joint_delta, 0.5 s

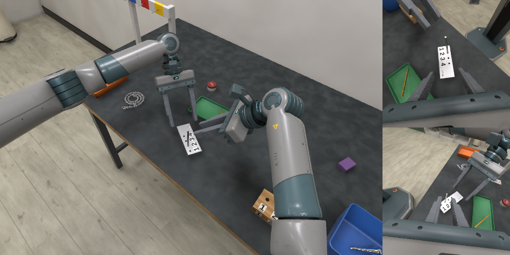R joints 70 7 -56 63 -83 85 119, 672 124 916, -25 66 -71, 94 35 0, 28. L joints 67 31 -52 54 94 -101 86, 707 245 831, -23 -53 -82, -91 41 0, 76. Torso joints 637. Camera 344 -168 1466, 44 45 -78, 72 -69 1

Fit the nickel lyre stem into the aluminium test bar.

R530505513503516527520500 L567503517483513432523500
